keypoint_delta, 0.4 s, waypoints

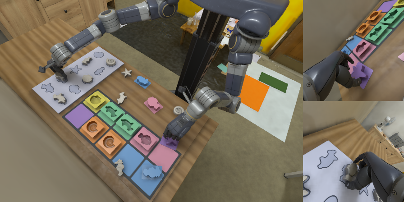R -473 727 618, 0 100 1, -84 -1 54, 44, tips 15 6 124, 15 86 125, 6 44 65, -10 42 57, -22 42 52. L 138 701 278, 0 100 0, 81 0 59, 37, tips 15 -11 124, 15 -83 126, 6 -44 74, -10 -40 66, -22 -39 60. Base. Camera 783, 5 84 53, 100 -6 0

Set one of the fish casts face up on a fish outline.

R500513499487500509513500493t500507500i500492500m500500500r500500500l500500500 L500500500504500503497500497t500500500i500500500m500500500r500500500l501500499
